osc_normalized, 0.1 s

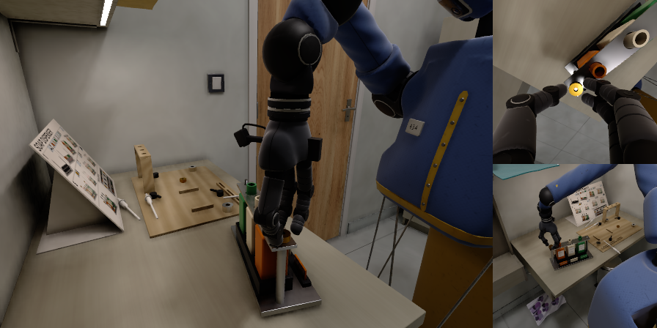R 628 233 169, 0 0 -100, -66 -75 0, 27, tips 0 -25 176, 15 24 178, -15 24 178. Base. Camera 752 592 401, -17 -93 -31, -98 18 0

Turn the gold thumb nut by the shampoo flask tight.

[-0.001, 0.002, -0.002, 0.005, 0.000, 0.313, 0.65, 0.000, 0.000, 0.000, 0.000, 0.000, 0.000, 0.000, 0.000, 0.000, 0.000, 0.000, 0.000]
